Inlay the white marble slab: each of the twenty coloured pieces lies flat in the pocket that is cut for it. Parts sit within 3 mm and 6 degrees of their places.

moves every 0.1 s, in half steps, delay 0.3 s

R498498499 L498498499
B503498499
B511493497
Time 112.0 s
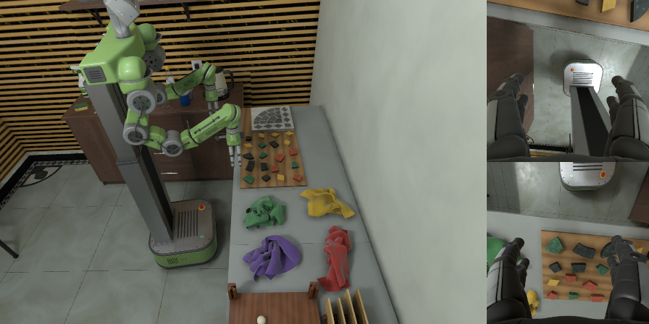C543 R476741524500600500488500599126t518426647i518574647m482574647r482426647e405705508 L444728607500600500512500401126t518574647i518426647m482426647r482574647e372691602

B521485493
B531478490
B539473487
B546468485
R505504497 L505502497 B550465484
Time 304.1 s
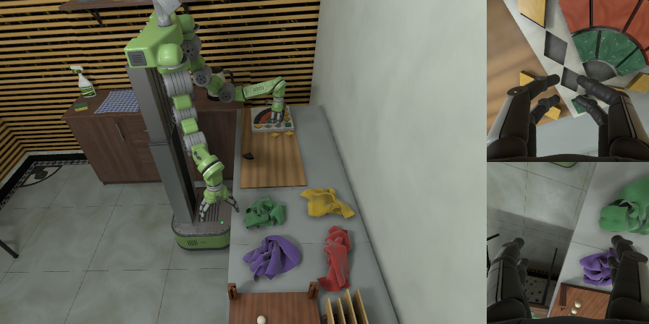C543 R462738432500600500596500528126t518426647i518574647m482574647r482426647e434701500 L539764624501600501537499593024t518520646i518480646m482480647r482521647e462711630

L494512489498490500500
hold
L498500502498500500500
hold
L500500502
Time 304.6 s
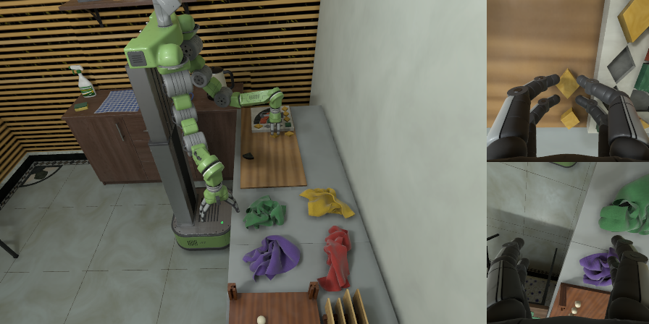C543 R462738432500600500596500528126t518426647i518574647m482574647r482426647e434701500 L534770608500600501501499600024t518520646i518480646m482480647r482521647e458714624

L502508502
L502518502
L500520502
L500518502
L498510502
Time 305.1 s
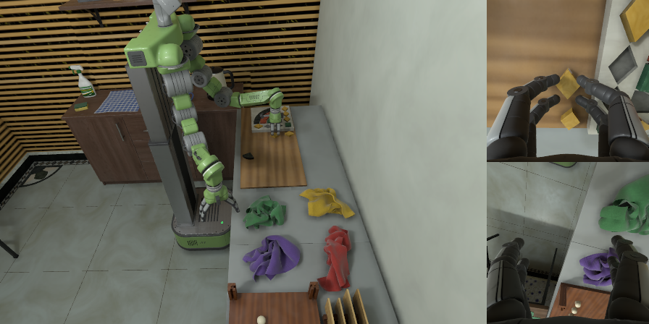C543 R462738432500600500596500528126t518426647i518574647m482574647r482426647e434701500 L534771608500600500501500600024t518520646i518480646m482480647r482521647e459714624

hold
hold
Lt500498501i500502501m500503500r500497500
Lt500496501i500504501m500505500r500495500
Lt500495500i500505500m500505500r500495500
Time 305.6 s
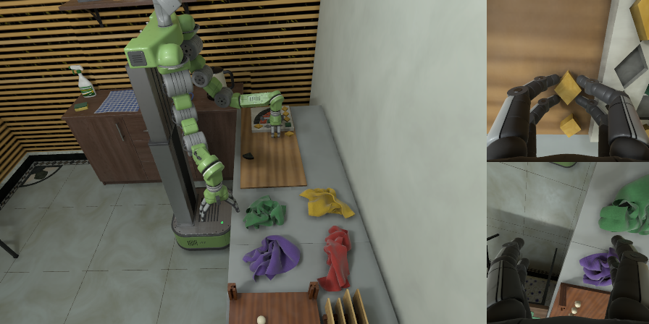C543 R462738432500600500596500528126t518426647i518574647m482574647r482426647e434701500 L534775608500600500501500600024t518520646i518480646m482480647r482521647e459714625

Lt500494500i500506500m500505500r500495500
Lt500497499i500503499m500503499r500497499
Lt500494498i500508497m500508497r500493497
Lt500491496i500513494m500513494r500488495
Lt500490496i500515494m500514494r500487495
hold
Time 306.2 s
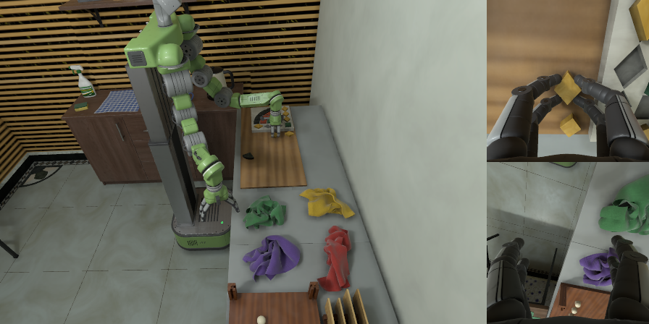C543 R462738432500600500596500528126t518426647i518574647m482574647r482426647e434701500 L534774608500600500501500600017t518516647i518483647m482484647r482516647e459714625

Li500513495r500487495
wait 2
L498480502
L499462504
L503452509
L505454519
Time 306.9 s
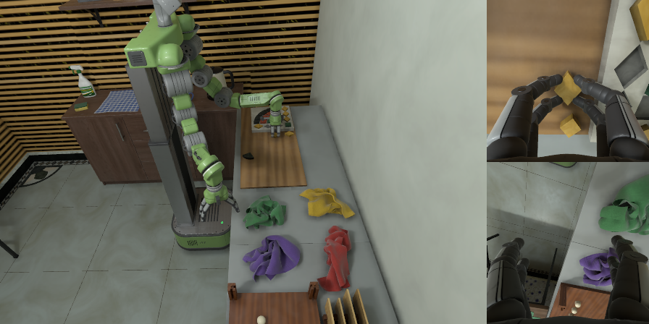C543 R462738432500600500596500528126t518426647i518574647m482574647r482426647e434701500 L534774608500600500501500600015t518516647i518485646m482485646r482515646e459714625

L513466545
L520484570
L524500581
L523510576
L516512553500502500500
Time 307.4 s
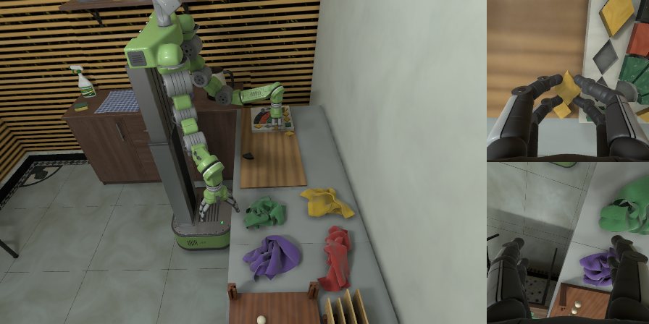C543 R461738432500600500596500528126t518426647i518574647m482574647r482426647e434701500 L537764614501600500501500600015t518516647i518485646m482485646r482515646e460713626

L508510530
L500504512
hold
hold
hold
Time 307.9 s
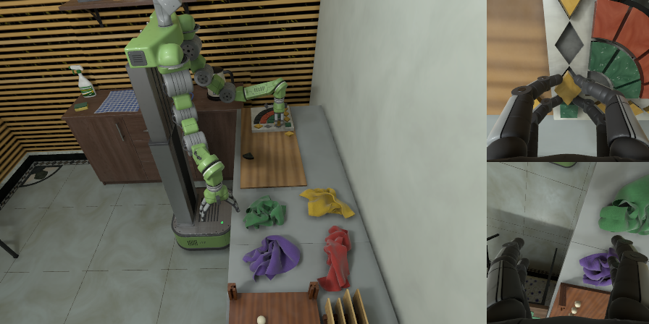C543 R462738432500600500596500528126t518426647i518574647m482574647r482426647e434701500 L541767629500600500502500600015t518516647i518485646m482485646r482515646e464711631

hold
L498504502
L498508502
L497508504
L497508504
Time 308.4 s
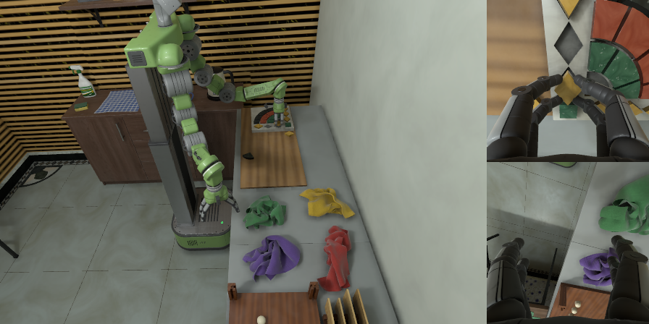C543 R462738432500600500596500528126t518426647i518574647m482574647r482426647e434701500 L541767629500600500502500600015t518516647i518485646m482485646r482515646e464711631

L498508502
L498508502
L500508502
L500508502t500493497i500510496m500509497r500490496
Lt500498499i500503499m500503499r500497499
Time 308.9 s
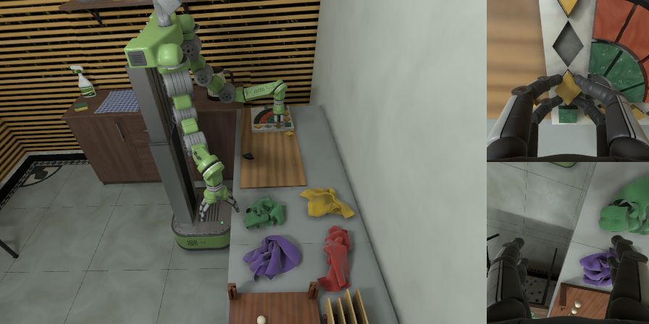C543 R462738432500600500596500528126t518426647i518574647m482574647r482426647e434701500 L541769629500600500502500600015t518516647i518485646m482485646r482515646e464712632

Lt500501500i500499500m500499500r500501500
Lt500501500i500499500m500499500r500501500
Lt500502500i500498500m500498500r500502500
Lt500503500i500498500m500498500r500502500
Lt500503500i500497500m500497500r500503500
Lt500503500i500497500r500503500
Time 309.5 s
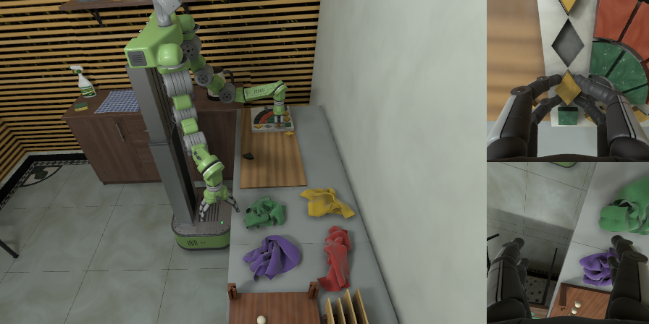C543 R462738432500600500596500528126t518426647i518574647m482574647r482426647e434701500 L541771629500600500502500600018t519517647i518483647m482483647r482517647e464712632

Li500497500
Lt500502500i500497500r500501500
Li500499500
Lt500500501
Lt500499500i500501500
L498498502
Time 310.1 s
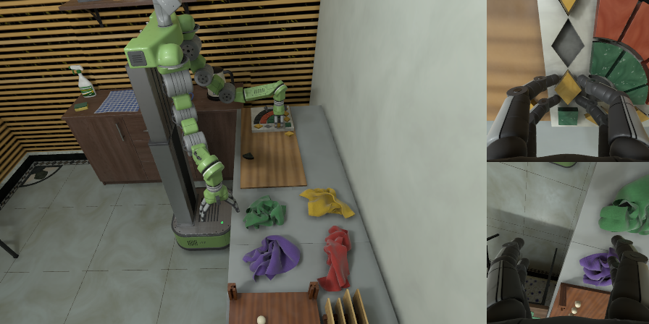C543 R462738432500600500596500528126t518426647i518574647m482574647r482426647e434701500 L541771629500600500502500600026t519521647i518479646m482480646r482520646e464712632

L498488502m500501500r500499500
L500474500
L503468494m500499500
L510470485m500499500r500501500
L530480462500504500500r500501500
L550494441500508500500
L557512430500508500500
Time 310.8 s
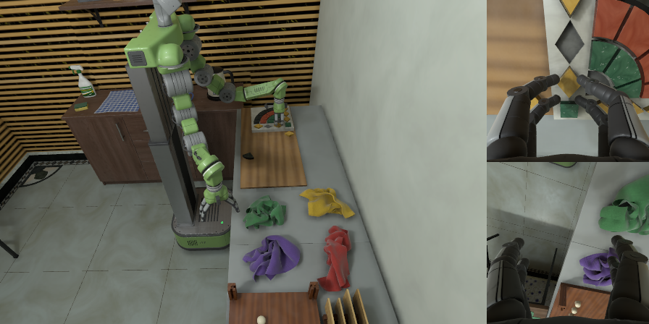C543 R462738432500600500596500528126t518426647i518574647m482574647r482426647e434701500 L542766628501600500502500600025t519520647i518480646m482480646r482519646e464711631

L555522432500508500500
L538522453
L518518476498502498500
L503510492498502498500
hold
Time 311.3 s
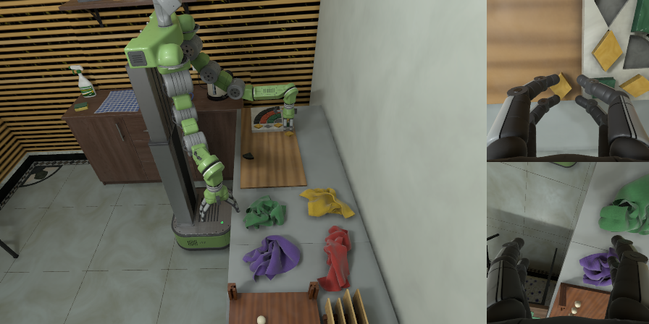C543 R462738432500600500596500528126t518426647i518574647m482574647r482426647e434701500 L555767612499600501509499600025t519520647i518480646m482480646r482520646e478702624

hold
hold
L500512502500502500500
L500522500
L500522500
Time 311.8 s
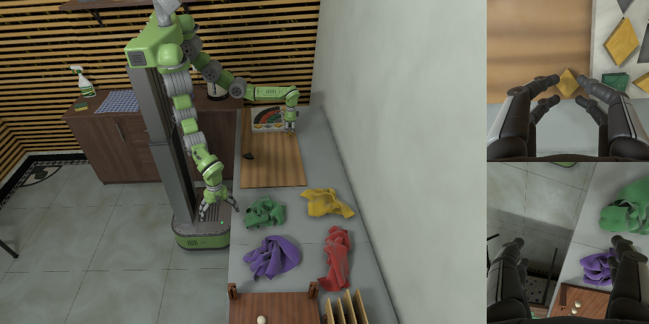C543 R461738432500600500596500528126t518426647i518574647m482574647r482426647e434701500 L557769610500600500510500600025t519520647i518480646m482480646r482520646e481699623

L500516502498502498500
L497510504
hold
hold
Lt500497500i500502500m500502500r500498500
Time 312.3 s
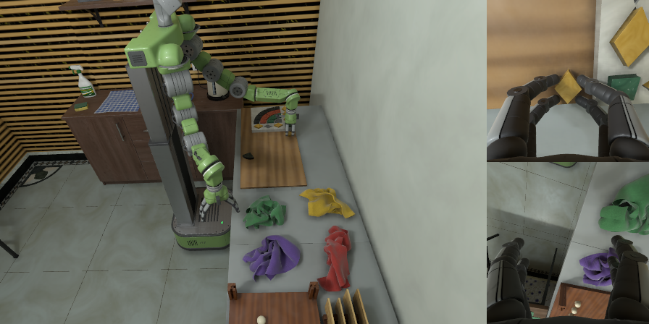C543 R462738432500600500596500528126t518426647i518574647m482574647r482426647e434701500 L557775609500600500511500599025t519520647i518480646m482480646r482520646e482699622

Lt500495500i500504500m500505500r500496500
Lt500495500i500504500r500496500
Lt500498500i500501500m500505500r500496500
Lt500501500i500499500m500501500r500496500
Lm500499500r500495500
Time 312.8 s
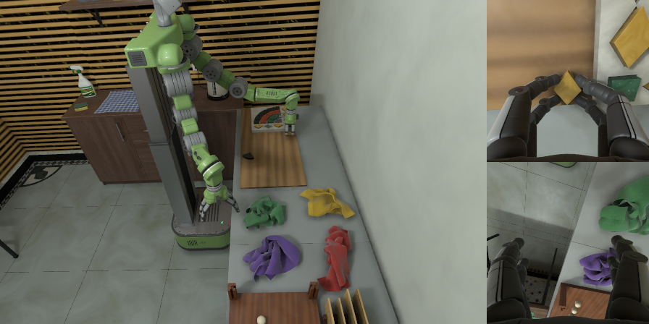C543 R462738432500600500596500528126t518426647i518574647m482574647r482426647e434701500 L557775609500600500511500599020t519517647i518482646m482483647r482518646e482699623

Lt500495498i500506498m500505498r500496498
Lt500491497i500511497m500511496r500492496
Lr500492496
hold
Li500509497r500492497
hold
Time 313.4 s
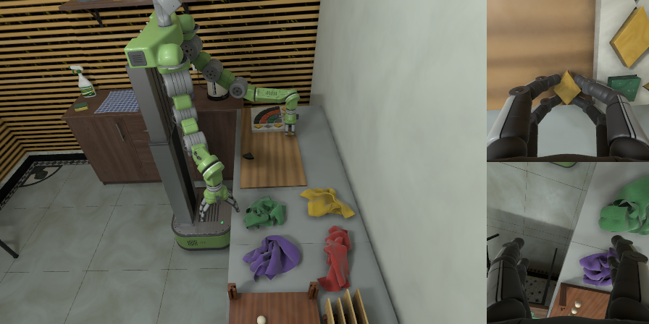C543 R462738432500600500596500528126t518426647i518574647m482574647r482426647e434701500 L557775609500600500511500599017t519516646i518483646m482484646r482515646e482699623

Li500510497m500510497r500491497
L498496502
L498480502t500493497i500511496m500511496
L496462501
L489452506500498500500t499492497r500490496
L477454515t499491497i500512495m500512495r500489496
L455464529500496500500i500513495m500513495r500488495
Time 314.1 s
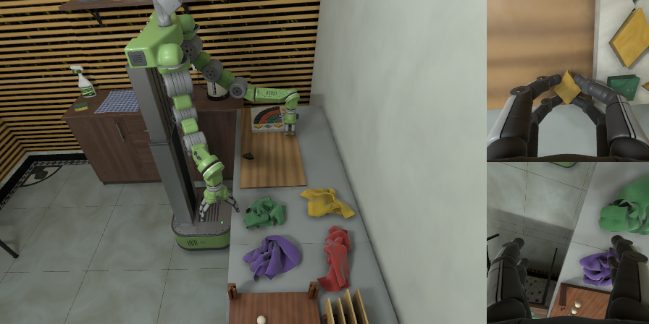C543 R462738432500600500596500528126t518426647i518574647m482574647r482426647e434701500 L557773609500600500511500599016t519516646i518483646m482485646r482515646e481699623

L429478544500494502500
L411494555500492502500
L406504560500490502500
L408512557500490502500
L419516550500492502500
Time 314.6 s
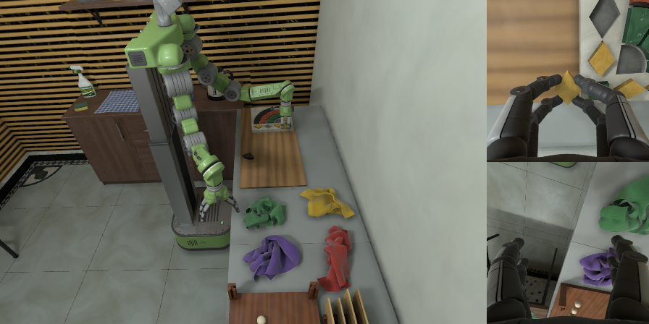C543 R462738432500600500596500528126t518426647i518574647m482574647r482426647e434701500 L548763615501600500508500600016t519516646i518484646m482485646r482514646e471707626

L446516534
L471514518502498502500
L489508508
hold
L496500501500500502500
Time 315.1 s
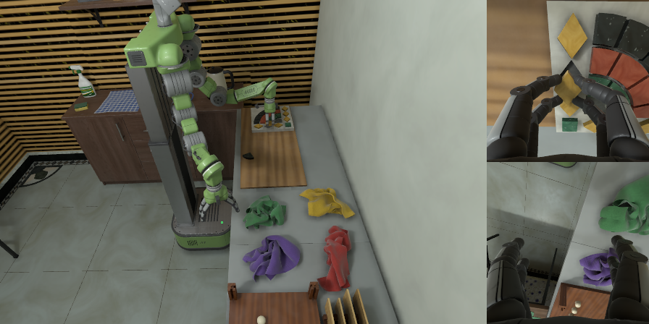C543 R461738432500600500596500528126t518426647i518574647m482574647r482426647e434701500 L527766628501600499501501600016t519516646i518484646m482485646r482514646e450717632

hold
hold
L497500504
L497504504
L498506502
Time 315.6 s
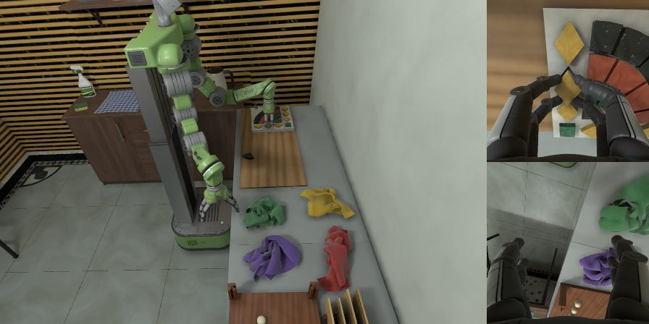C543 R462738432500600500596500528126t518426647i518574647m482574647r482426647e434701500 L525767629500600499501501600016t519516646i518484646m482485646r482514646e449717632

L498508502
L498508502
L497508504
L498508502
L498508502t500490496r500489496
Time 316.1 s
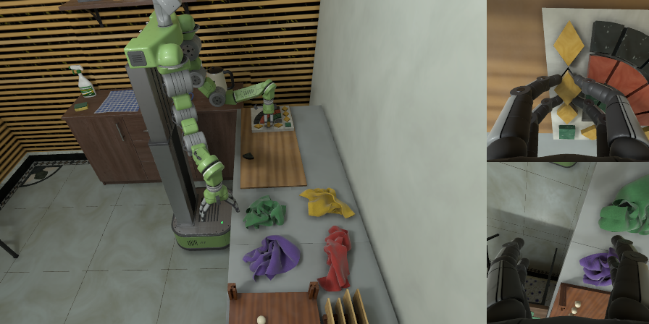C543 R462738432500600500596500528126t518426647i518574647m482574647r482426647e434701500 L525768629500600499501501600016t519516646i518484646m482485646r482514646e449717632

L500506502t500493497i500510496m500509496r500492497
Lt500498499i500503499m500503499r500497499
Lt500501500i500499500m500499500r500501500
Lt500501500i500499500m500499500r500501500
Lt500502500i500498500m500498500r500502500
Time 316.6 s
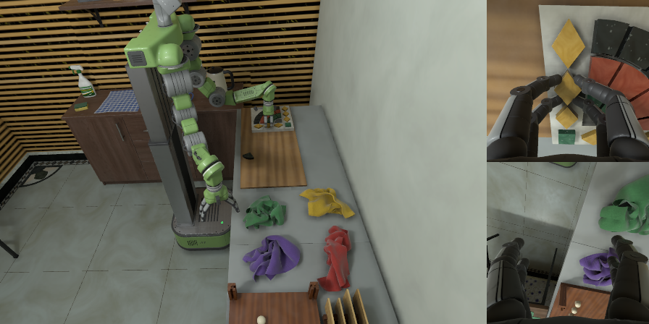C543 R462738432500600500596500528126t518426647i518574647m482574647r482426647e434701500 L525771629500600499501501600016t519515646i518484646m482485646r482515646e449718632

Lt500502500i500498500m500498500r500502500
Lt500503500i500497500m500497500r500503500
Li500498500
Li500499500m500497500r500502500
Lr500502500
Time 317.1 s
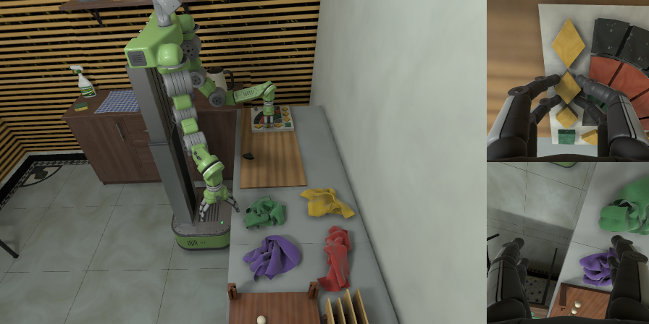C543 R462738432500600500596500528126t518426647i518574647m482574647r482426647e434701500 L525771629500600499501501600023t519519646i518480646m482482646r482518646e449718632

Lt500501500
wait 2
L498488502
L498474500t500503500i500497500m500497500r500504500
L495468493t500504500i500495500m500495500r500505500
L487470480500504500500m500496500
L473476453500508500500
